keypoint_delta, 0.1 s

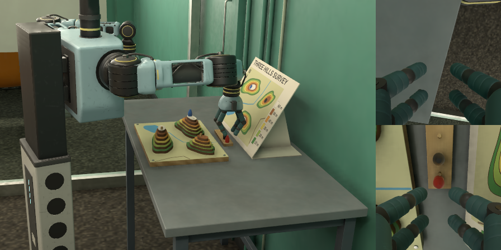R 166 636 1722, 0 100 0, 98 0 18, 23, tips 19 -20 131, 19 19 131, -19 19 131, -19 -20 131. L -227 555 2028, 0 100 0, -90 0 -43, 25, tips 18 21 131, 19 -21 130, -19 -20 131, -19 21 131. Base. Camera 1521, 1 34 94, 100 -3 0

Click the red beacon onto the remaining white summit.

R501526500495499499504499501t500500500i500500500m500500500r500500500 L500500500496500498504500502i500500500m500500500r500500500 B500500500
